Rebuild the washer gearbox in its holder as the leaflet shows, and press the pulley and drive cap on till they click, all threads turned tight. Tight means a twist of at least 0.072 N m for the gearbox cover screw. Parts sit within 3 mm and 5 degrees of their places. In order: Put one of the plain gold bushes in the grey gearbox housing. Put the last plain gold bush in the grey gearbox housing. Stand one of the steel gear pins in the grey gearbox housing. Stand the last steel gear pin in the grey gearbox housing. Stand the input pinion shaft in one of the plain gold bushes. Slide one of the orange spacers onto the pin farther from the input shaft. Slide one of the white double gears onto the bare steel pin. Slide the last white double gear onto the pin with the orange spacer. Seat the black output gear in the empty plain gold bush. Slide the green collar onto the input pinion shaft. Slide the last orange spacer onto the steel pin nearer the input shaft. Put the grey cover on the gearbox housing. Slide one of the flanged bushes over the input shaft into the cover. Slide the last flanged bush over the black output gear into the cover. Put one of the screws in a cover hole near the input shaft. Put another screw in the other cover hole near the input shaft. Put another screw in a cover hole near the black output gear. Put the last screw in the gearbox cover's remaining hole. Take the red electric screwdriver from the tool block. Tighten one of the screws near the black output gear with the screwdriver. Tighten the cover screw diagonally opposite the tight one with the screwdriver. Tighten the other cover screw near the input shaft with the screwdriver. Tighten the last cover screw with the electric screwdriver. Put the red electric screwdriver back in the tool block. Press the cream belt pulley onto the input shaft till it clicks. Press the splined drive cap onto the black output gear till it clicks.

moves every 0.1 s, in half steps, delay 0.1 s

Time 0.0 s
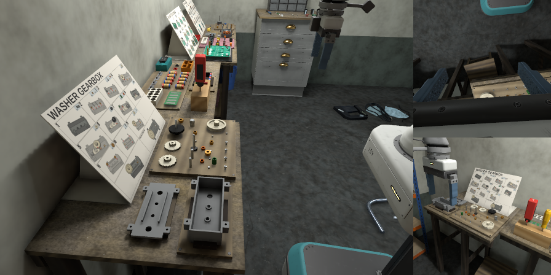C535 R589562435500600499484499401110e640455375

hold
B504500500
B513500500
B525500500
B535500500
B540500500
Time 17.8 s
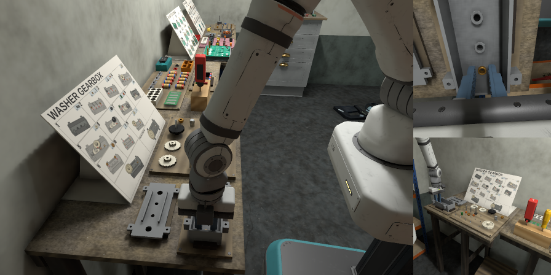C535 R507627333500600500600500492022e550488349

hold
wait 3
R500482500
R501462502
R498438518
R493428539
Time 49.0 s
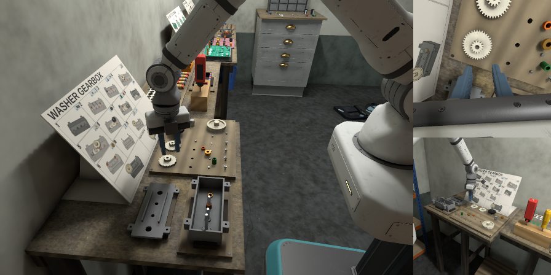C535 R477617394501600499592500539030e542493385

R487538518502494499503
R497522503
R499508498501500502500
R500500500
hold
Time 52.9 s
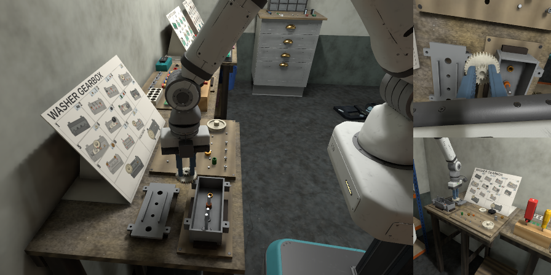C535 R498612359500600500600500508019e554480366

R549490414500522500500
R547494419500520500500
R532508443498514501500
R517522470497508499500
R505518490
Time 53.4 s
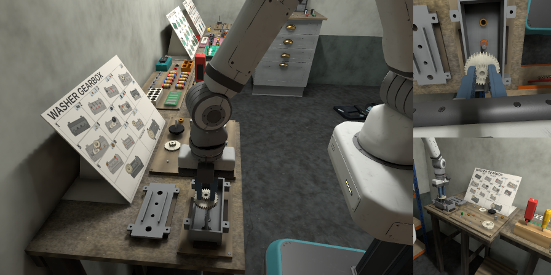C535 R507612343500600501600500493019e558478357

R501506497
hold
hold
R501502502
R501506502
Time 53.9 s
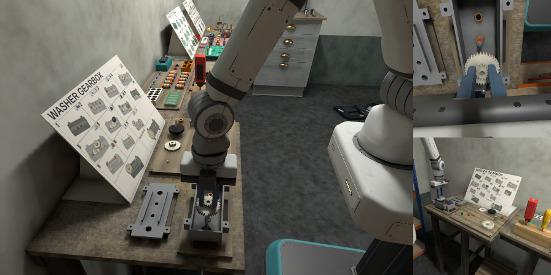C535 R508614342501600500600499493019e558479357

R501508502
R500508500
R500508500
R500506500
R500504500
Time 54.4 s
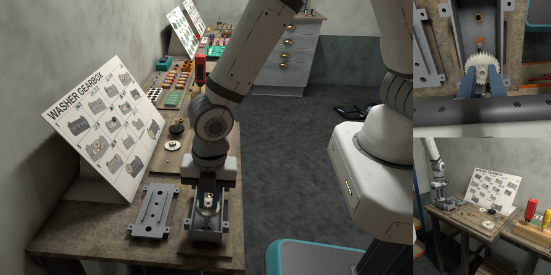C535 R508616342501600500600499493019e556480357

hold
hold
hold
R500510500
R500522500
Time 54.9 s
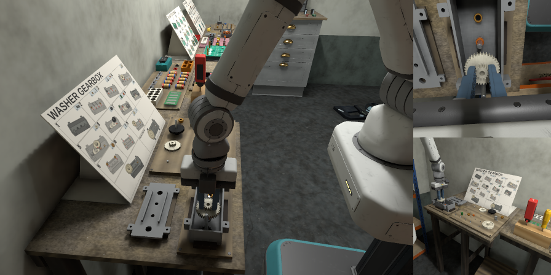C535 R508617342500600500600499493019e556480356

R500530500
R500530500
R500524500
R500516500
R500508500
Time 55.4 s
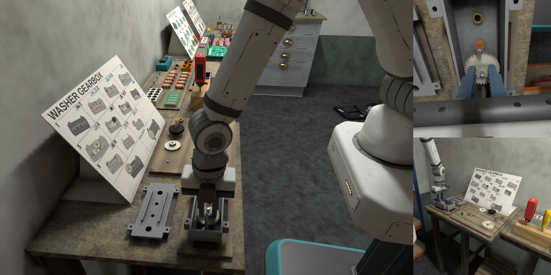C535 R508624342501600500600499493019e551485355

hold
hold
R501500502500500500510
hold
hold
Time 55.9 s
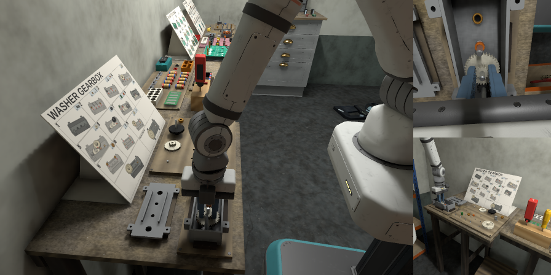C535 R508624343501600500600499493028e551485355

hold
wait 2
R500480500
R499460503
R491440522
R483438545
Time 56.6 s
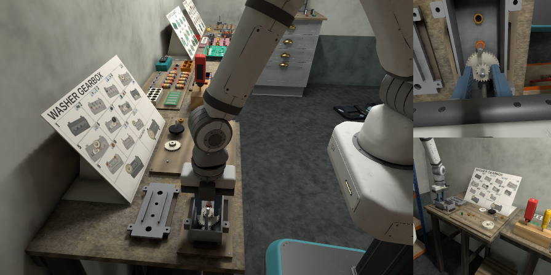C535 R507617344500600500600500493029e555481357

R471456571
R464482588
R462498598
R462502598
R462500598
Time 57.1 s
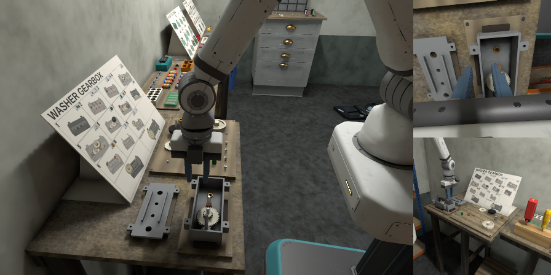C535 R499611364501600499600499493029e554480370

R462500598
R462502598
R462502598
R461500596
R461500596503502501503
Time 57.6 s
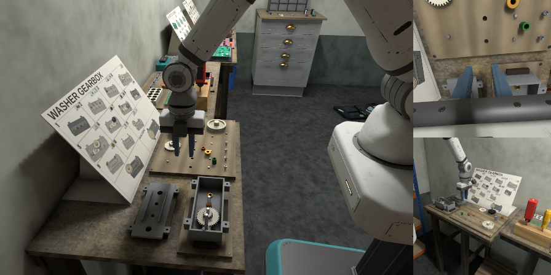C535 R488611389501600499600499493029e549485384

R461502596
R463506595
R467524585
R473544570
R483552540
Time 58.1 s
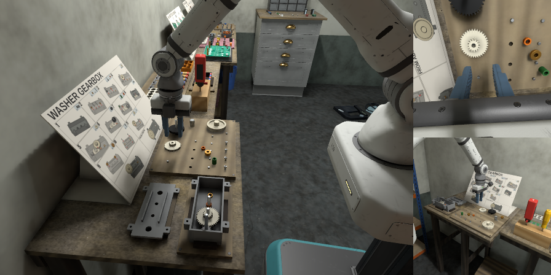C535 R478616414500600500600500492032e543495396

R493544515
R501524502
hold
R500498500
hold
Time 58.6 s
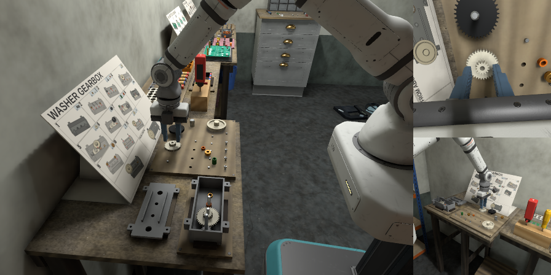C535 R477622417500600500600500492032e541499398

hold
hold
R500508500
R500516500
R500520500
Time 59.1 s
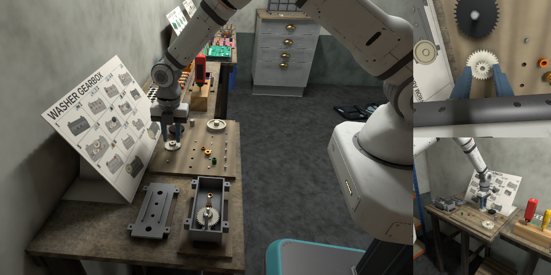C535 R477624416500600500600500492032e540500398

R500518500
R500512500
R500506500
hold
hold
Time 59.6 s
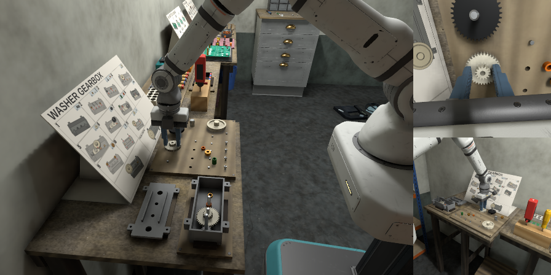C535 R477627416500600500600500492032e539502398

R500500500500500500482
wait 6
R500498500500500500494
hold
hold
hold
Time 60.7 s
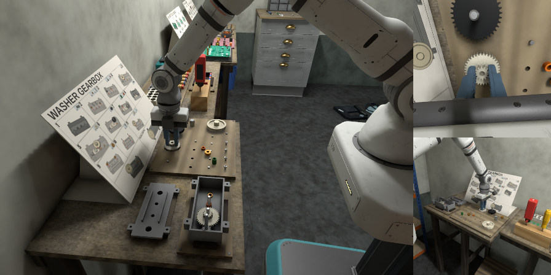C535 R477627416500600500600500492019e539502398

R502500499
hold
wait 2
R501480497
R506460487
R520458456
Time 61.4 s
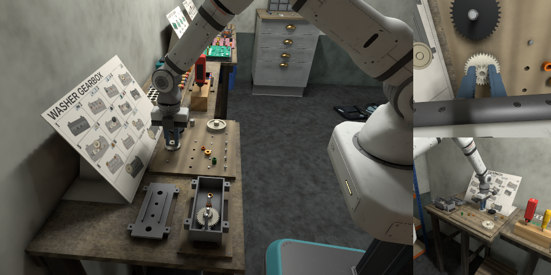C535 R477623415500600500600500492019e541499397

R537470422
R545478404
R548480401
R547482402
R547482402
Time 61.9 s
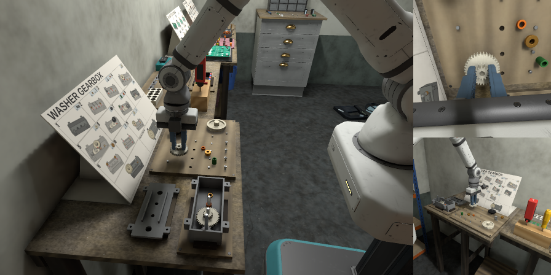C535 R487617395500600501600500492019e548487384

R547482402
R548482401
R548482399
R546482400
R547484402
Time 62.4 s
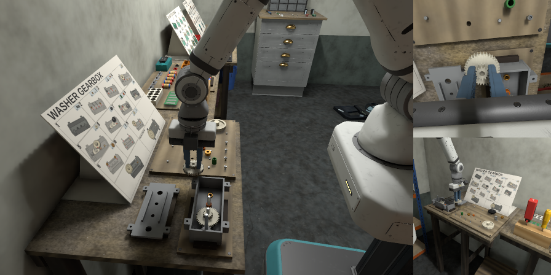C535 R500613369500600501600500492019e556479370

R543488409
R531504435
R518520463
R505518485
R500508496
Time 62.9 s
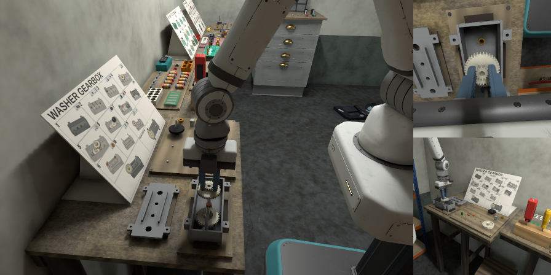C535 R508614352500600501600500492019e558478362

hold
hold
R501502502
R501504502
R501506502
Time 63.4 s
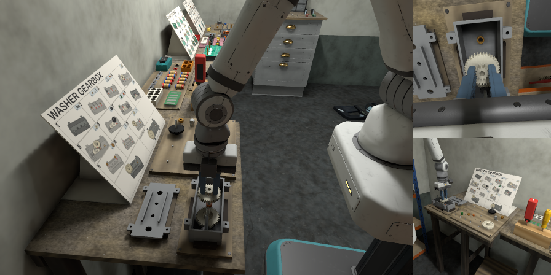C535 R508614352500600500600500492019e558478362

R500508500
R500508500
R500508500
hold
hold
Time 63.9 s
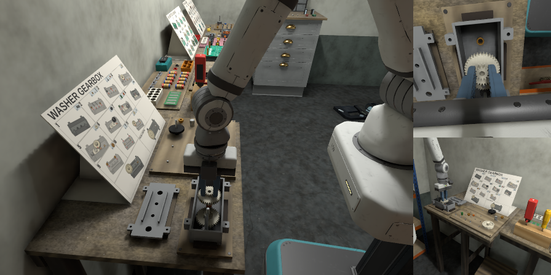C535 R508616352500600500600500492019e556479362

hold
R502512499
R500526500
R500528500
R500520500
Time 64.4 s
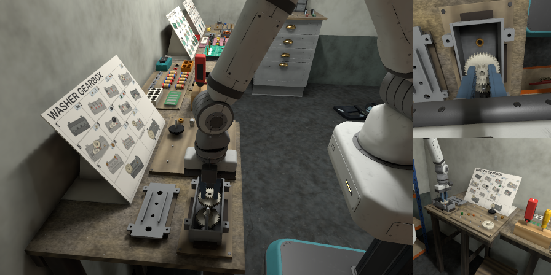C535 R508620352500600500600500492019e553481361

R502512499
hold
hold
hold
R500498500500498500510
hold
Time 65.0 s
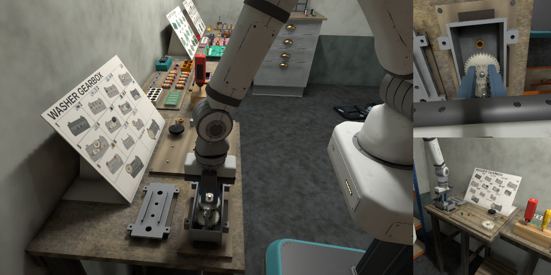C535 R508622352500600500600500492019e552482361

hold
hold
hold
hold
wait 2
R501482502
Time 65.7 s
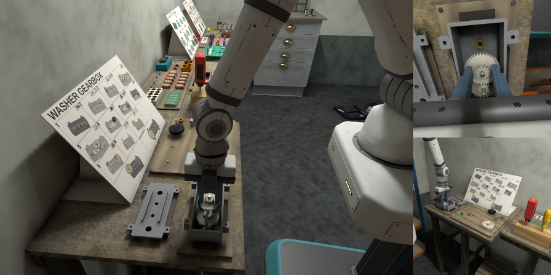C535 R508622352500600500600500493029e553482361

R498462507
R490448531
R479450559500500500497
R471468581
R467486594
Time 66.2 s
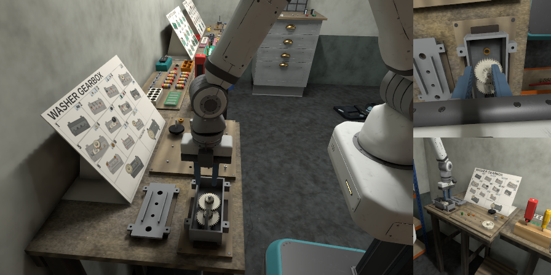C535 R504611362500600500600500493026e558477368

R467496600
R465498601
R465498601
R465498601
R465498601500502500497
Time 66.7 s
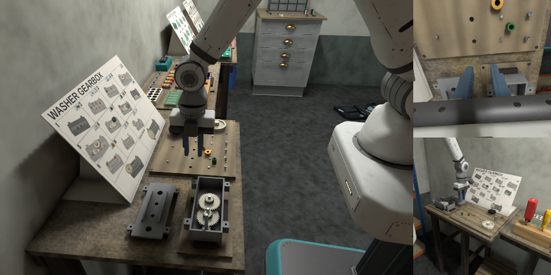C535 R494611391500600500600500493026e554481382

R465498601
R467498600502500499500
R467496600
R465496601
R465498601
